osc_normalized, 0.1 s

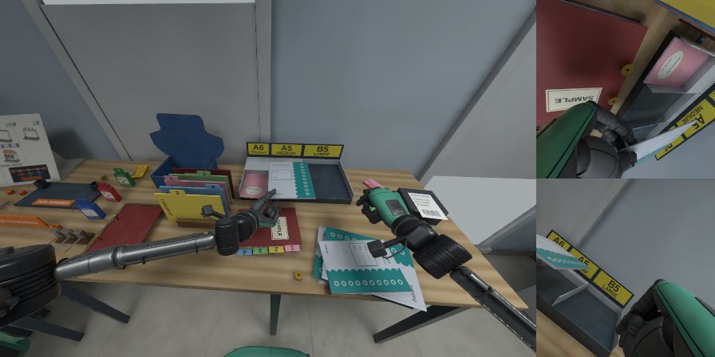R 475 -250 998, 62 10 -77, 76 13 63, 0, tips 21 44 80, 17 48 124, 6 44 74, -10 40 66, -22 38 59. L 507 10 995, 84 -50 22, -19 11 98, 0, tips 15 -40 124, 24 -55 124, 6 -54 124, -10 -43 56, -22 -42 51. Base. Head 3 38. Camera 105 5 1403, 76 4 -65, 5 -100 0

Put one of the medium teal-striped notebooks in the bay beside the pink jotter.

[0.000, 0.000, 0.000, 0.000, 0.000, 0.000, 1.00, 0.000, 0.000, 0.000, 0.000, 0.000, 0.000, 0.000, 0.000, 0.000, 0.000, 0.000, 0.000, 0.000, 0.000, 0.000, 0.075, 0.005, 0.008, 0.067, 0.072, 0.001, 1.00, 0.000, 0.000, 0.000, 0.000, 0.000, 0.000, 0.000, 0.000, 0.000, 0.000, 0.000, 0.000, 0.000, 0.000, 0.000, 0.000, 0.000, 0.000, 0.000, 0.000]
